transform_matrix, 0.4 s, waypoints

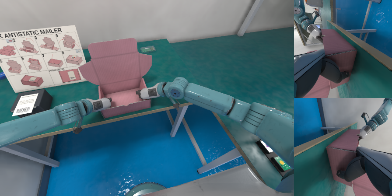R 576 -119 36, 74 1 -67, -2 100 0, 14, tips 15 33 123, 20 63 125, 4 61 124. L 572 103 24, 72 9 -68, -7 100 6, 3, tips 16 -34 123, 22 -52 125, 4 -53 124. Base. Head -14 52. Camera 143 -19 547, 60 -15 -78, -25 -97 0
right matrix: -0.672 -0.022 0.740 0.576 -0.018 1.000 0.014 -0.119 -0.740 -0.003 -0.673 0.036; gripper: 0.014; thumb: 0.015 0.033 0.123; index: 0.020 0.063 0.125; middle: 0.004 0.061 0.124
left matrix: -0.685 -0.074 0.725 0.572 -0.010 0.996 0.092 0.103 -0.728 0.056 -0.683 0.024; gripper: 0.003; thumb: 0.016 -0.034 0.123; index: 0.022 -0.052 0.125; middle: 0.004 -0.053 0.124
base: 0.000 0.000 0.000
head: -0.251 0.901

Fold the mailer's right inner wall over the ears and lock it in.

right matrix: -0.670 -0.097 0.736 0.578 -0.017 0.993 0.115 -0.121 -0.742 0.064 -0.667 0.039; gripper: 0.000; thumb: 0.019 0.061 0.111; index: 0.020 0.042 0.118; middle: 0.004 0.054 0.121
left matrix: -0.672 -0.069 0.738 0.573 -0.006 0.996 0.089 0.105 -0.741 0.055 -0.670 0.018; gripper: 0.000; thumb: 0.019 -0.065 0.109; index: 0.019 -0.032 0.114; middle: 0.005 -0.043 0.119
